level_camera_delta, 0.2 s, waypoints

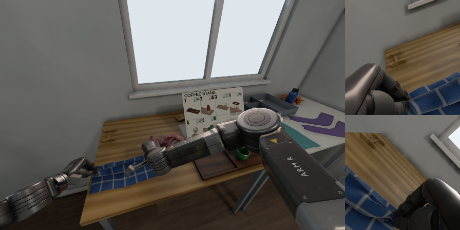R -109 517 407, -8 96 28, -44 -29 85, 0, tips 15 42 124, 19 54 127, 4 51 126, -12 43 120, -27 49 109. L -325 510 327, 28 89 36, 28 29 -92, 0, tips 13 -44 124, 22 -50 125, 3 -49 125, -12 -47 122, -28 -49 109. Base. Camera 1352, 1 55 83, 100 -1 0

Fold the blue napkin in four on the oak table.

R504514483503500502500t503527487i500480492m501491495r500500500l500500500 L505517483504500501500t506473486i498518491m502508496r500500500l500500500 B500500500
